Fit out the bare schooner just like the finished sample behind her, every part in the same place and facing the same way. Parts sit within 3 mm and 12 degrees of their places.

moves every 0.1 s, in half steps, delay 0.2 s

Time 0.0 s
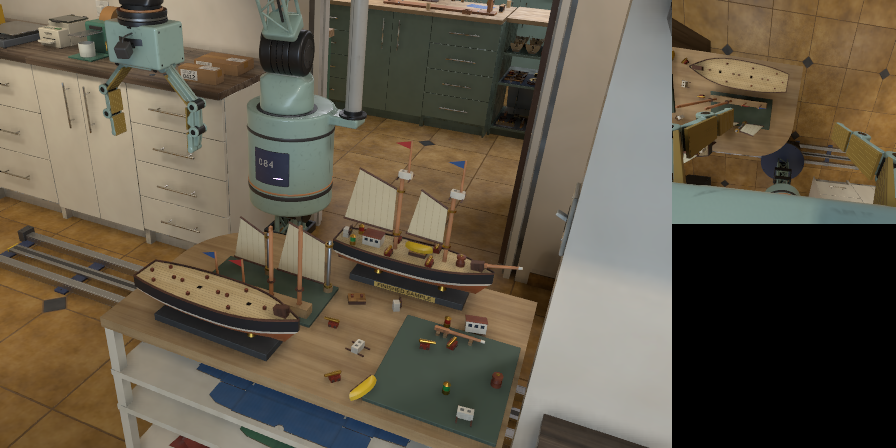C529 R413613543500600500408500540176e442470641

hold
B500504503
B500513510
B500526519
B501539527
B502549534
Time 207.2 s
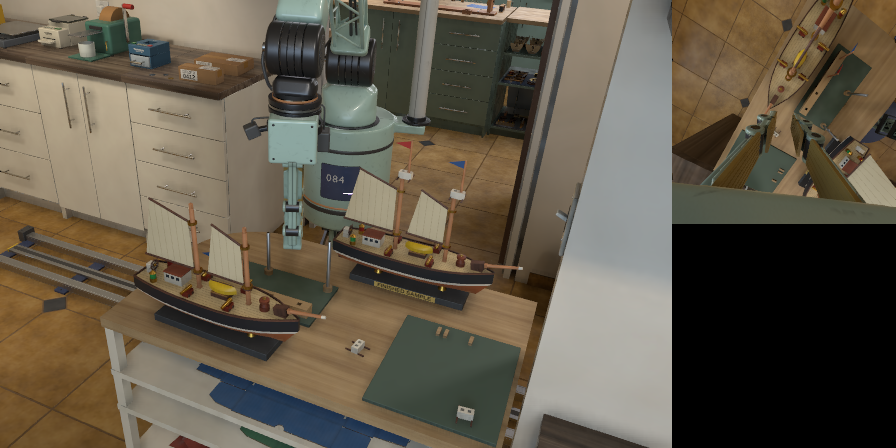C529 R490641497499600501488499599030e504489591

R573572490499438498500
R569574492499442498500
R563580492497450497500
R557584494497458497500
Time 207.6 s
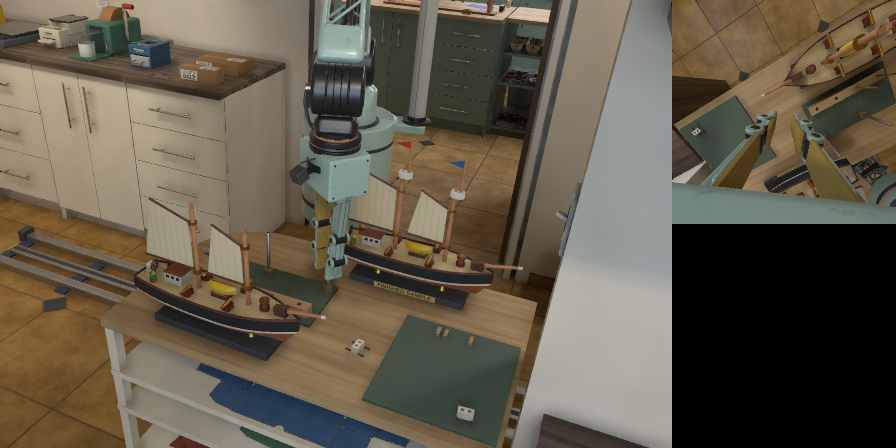C529 R505654496499600501447498585030e510494585

R545582496497468499500
R535578497497476499500
R520566497497484497500
R508554497497490497500
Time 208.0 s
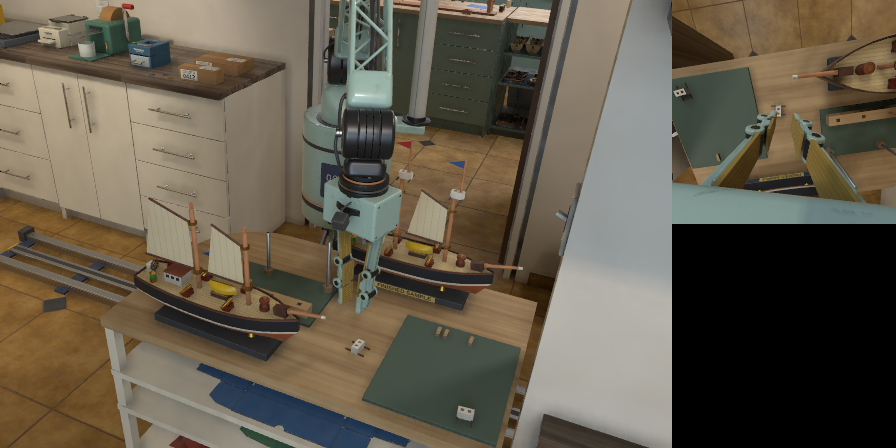C529 R519675494499600501421498561030e519506574

R503536501499494498500
R502522499
R500514500
R500508500
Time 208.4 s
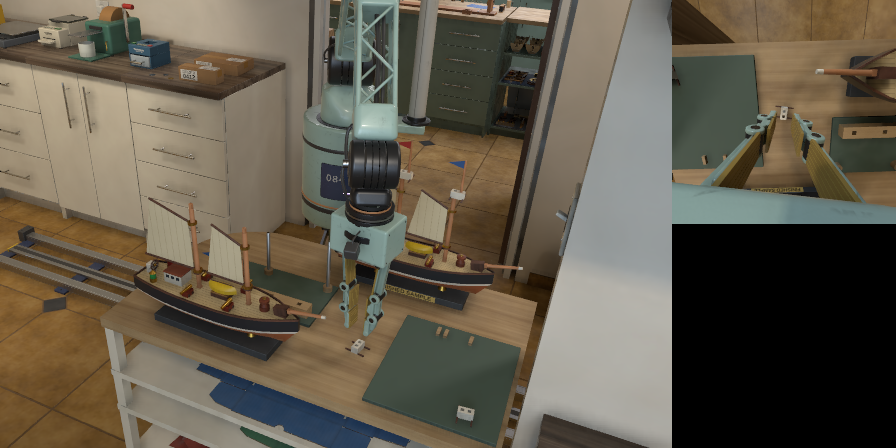C529 R521685494500600501416499555030e519512570

hold
R500500500
hold
hold
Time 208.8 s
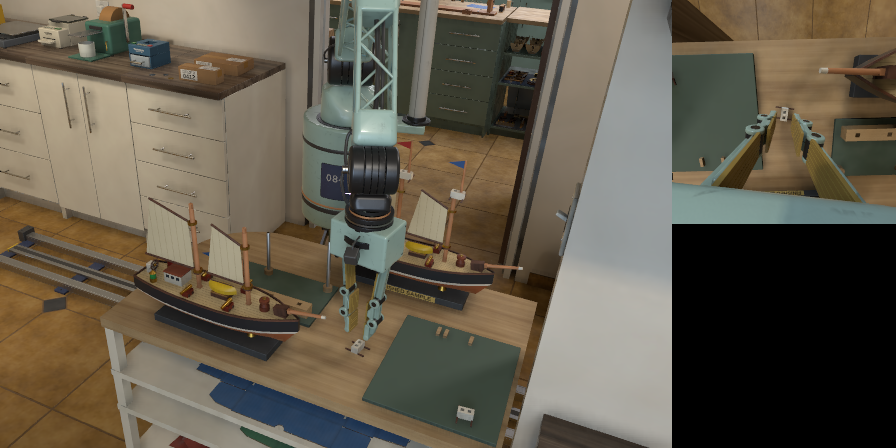C529 R521687494500600501416500555030e519512570

hold
R500522500498498501500
R497544499
R497546499
R498530501
R500516500
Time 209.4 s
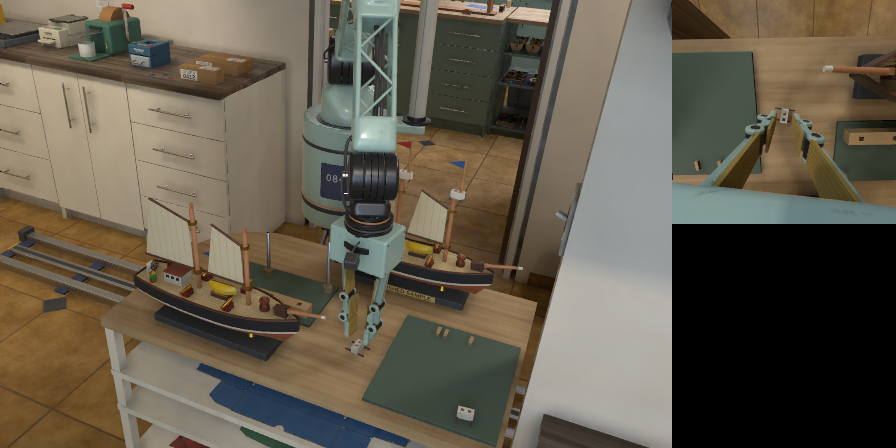C529 R520693494500600500416500554030e519517567

R499512498
R500506500
hold
hold
